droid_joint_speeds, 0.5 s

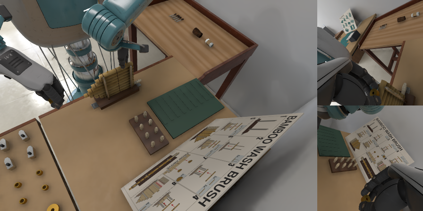R joints 79 59 -75 121 63 -63 35, 476 -195 220, 0 0 -100, 87 49 0, 10, tips 15 32 124, 25 57 126, 6 58 125. L joints 94 0 -104 71 114 -106 -143, 396 39 159, 0 0 -100, 83 -56 0, 10, tips 15 -33 124, 24 -59 125, 6 -57 125. Torso joints 340. Base. Camera 802 -163 586, -39 39 -84, 60 80 9

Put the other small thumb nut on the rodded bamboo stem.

[0.00, 0.00, 0.00, 0.00, 0.00, 0.00, 0.00, 1.00, 0.000, 0.000, 0.000, 0.000, 0.000, 0.000, 0.000, 0.000, 0.000, 0.00, 0.00, 0.00, 0.00, -0.01, 0.00, 0.00, 0.82, -0.001, 0.027, 0.006, 0.002, -0.015, 0.002, 0.000, -0.016, 0.003, 0.000, 0.000, 0.000, 0.000]
